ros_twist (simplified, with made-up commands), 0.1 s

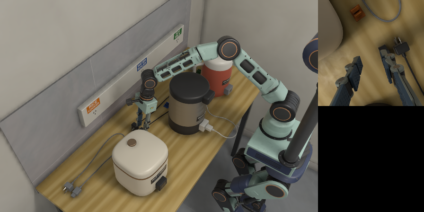R 568 319 97, 5 16 -99, 95 -32 -1, 40. Base. Camera -53 1076 1273, 39 -56 -73, -82 -57 1

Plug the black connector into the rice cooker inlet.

twist: {linear: {x: 0.078, y: -0.087, z: -0.065}, angular: {x: 0.20, y: -0.09, z: 0.51}}
gripper: {position: 0.040}
cmd_vel: {linear: {x: 0.000, y: 0.000}, angular: {z: 0.00}}
